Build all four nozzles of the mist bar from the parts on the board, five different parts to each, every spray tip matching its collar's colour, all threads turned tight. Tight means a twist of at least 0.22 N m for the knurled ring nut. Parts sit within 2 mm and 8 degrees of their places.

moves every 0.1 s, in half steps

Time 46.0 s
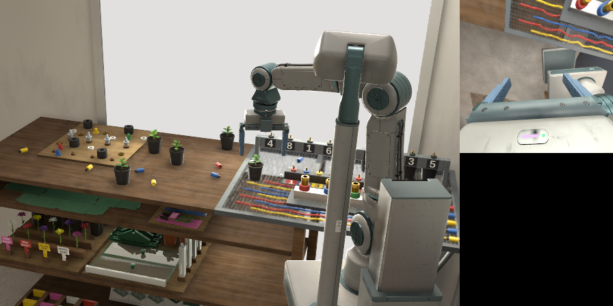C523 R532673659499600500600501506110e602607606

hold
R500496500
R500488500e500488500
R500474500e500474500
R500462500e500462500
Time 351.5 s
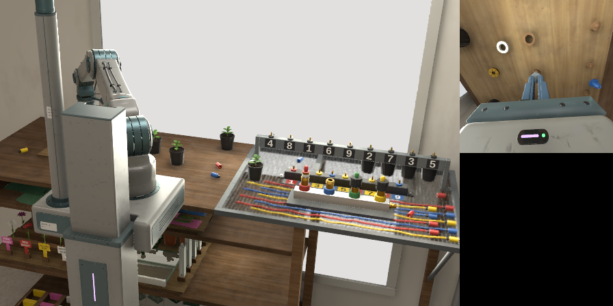C523 R369723813500600500466500406007e403632740

R500466500
R503436499500496500500
R505414498500490500500
R518398492500486500500
R534396485498484499500
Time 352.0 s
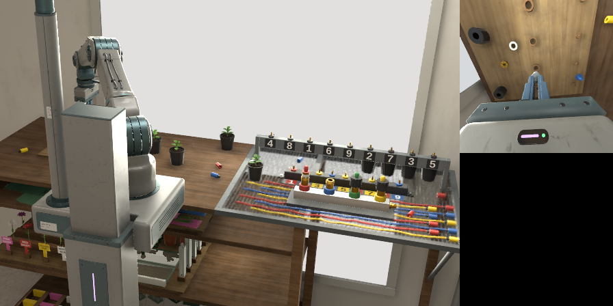C523 R371704812500600500473500404007e405622737

R555406474498484499500
R574424464499484502500
R590450455499482502500e567414459
R600470450498482499500e569424458
R605486448498480499500
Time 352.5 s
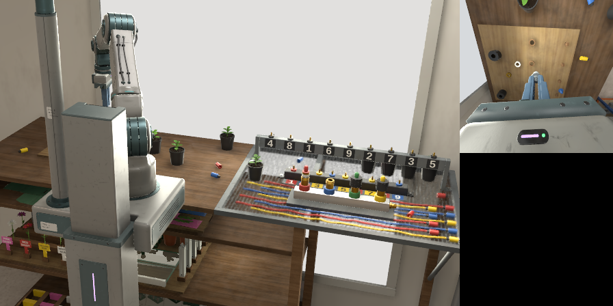C523 R393689802500600500489500401007e420600727

R603494447498480499500
R604500445500480500500
R603500447500480500500
R603498447498480499500
R605498448498480499500
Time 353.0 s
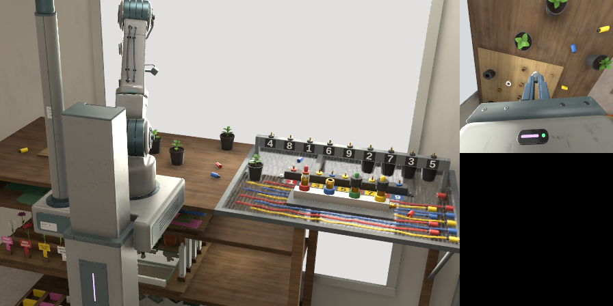C523 R420689788500600500507500400007e435587715

R605500448498478499500
R605500448500478500500
R603498447500478500500
R603498447497478501500
R603500447498478499500
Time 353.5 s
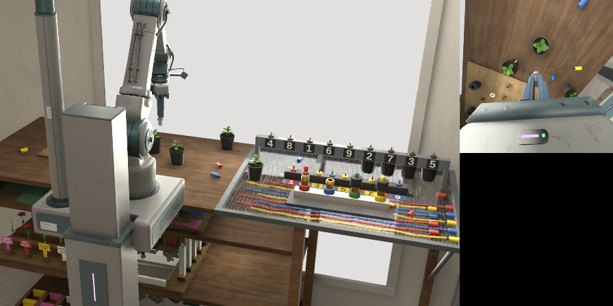C523 R448689774499600500527500404007e446580705

R603500447500476500500
R603500447500476500500e545488461
R605500448500478500500
R605500448498478499500
R603498447498476499500
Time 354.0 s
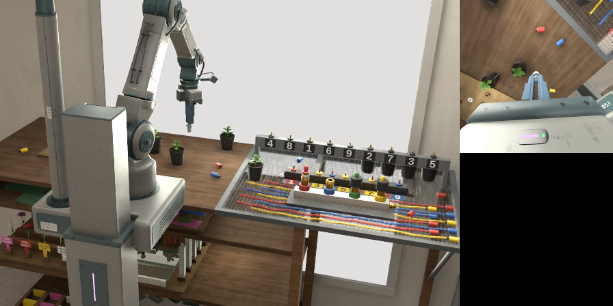C523 R475689761500600500547500412007e457577695

R603498447500476500500
R606500446500476500500
R604500445500478500500
R603500447500478500500
R603500447500476500500
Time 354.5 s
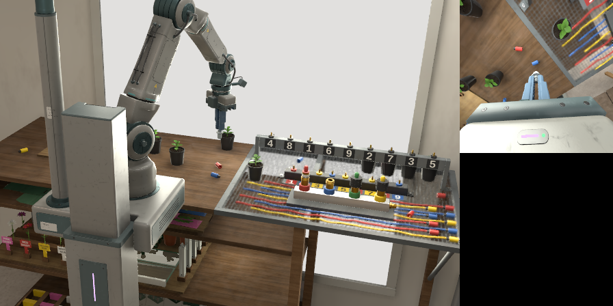C523 R502689747499600500564501423007e467576688

R605502448498476499500
R605502448498478499500
R603500447500478500500
R603500447500478500500
R603500447500478500500e554520476
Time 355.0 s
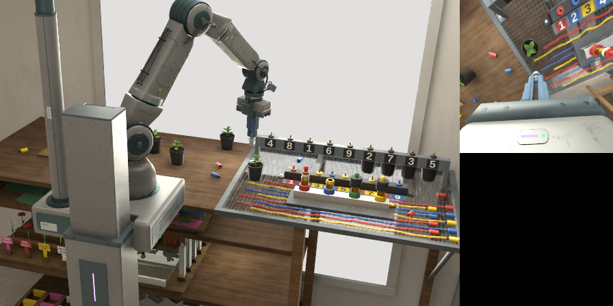C523 R530689733499600500579500438007e478580683

R603500447500478500500
R604500445500480500500
R603500447500480500500
R603502449500480500500
R605502448501480498500
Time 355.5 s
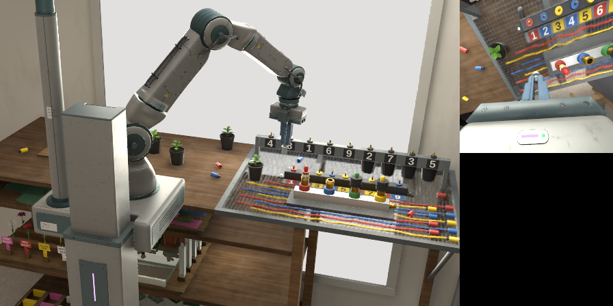C523 R557689720499600500589501454007e493587678

R605500448501482498500
R603500447500482500500
R602502447498482499500
R602508447498484499500
R595514453501484498500
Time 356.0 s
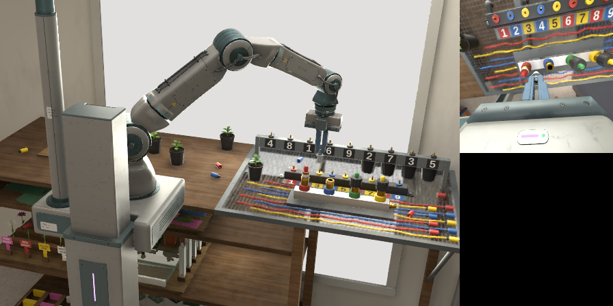C523 R584690706499600499595501469007e508600673

R568528466501486498500
R538534480501488498500
R513524494500492500500
R504508500
hold
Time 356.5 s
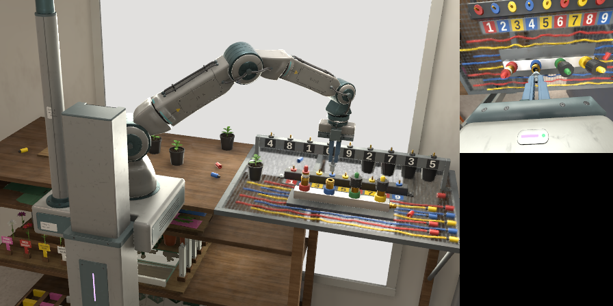C523 R592695702499600500597501476007e516609671

hold
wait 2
R498516499
R496530499
R496540499
R498536499
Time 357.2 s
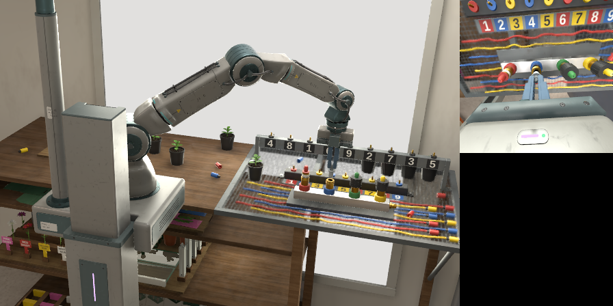C523 R592701702499600500597501476007e517610671

R498534499
R498530499
R500528500
R500522500
R499514502
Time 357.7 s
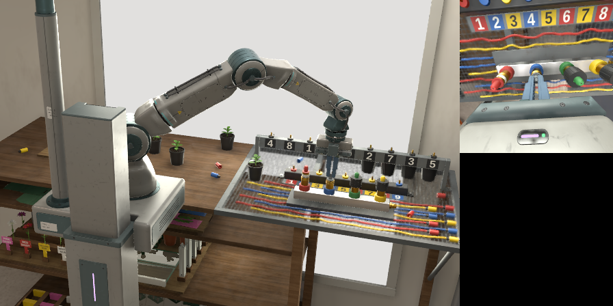C523 R592708702499600500597501476007e518613672

hold
hold
R500502500500500500515
hold
hold
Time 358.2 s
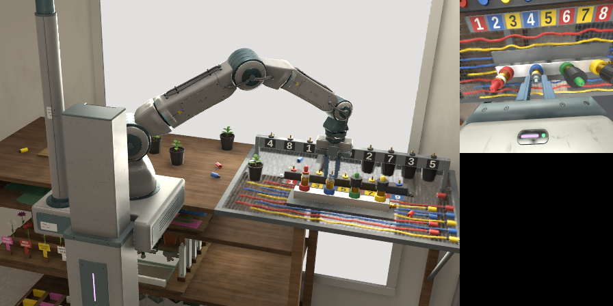C523 R592709702500600500597500476022e518613672

hold
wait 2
R499480502e497492492
R494458504
R467448520
R434454539
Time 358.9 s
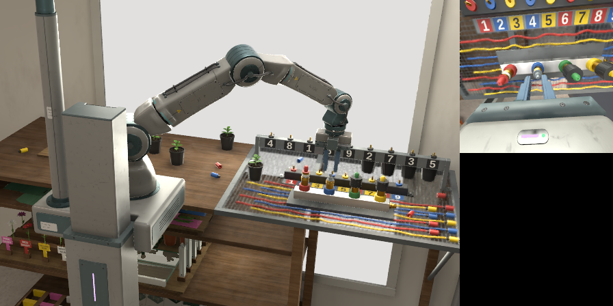C523 R591703703500600500597500476022e516609671

R412470557
R404486560500500500512
R402498561
R400498560
R400498560
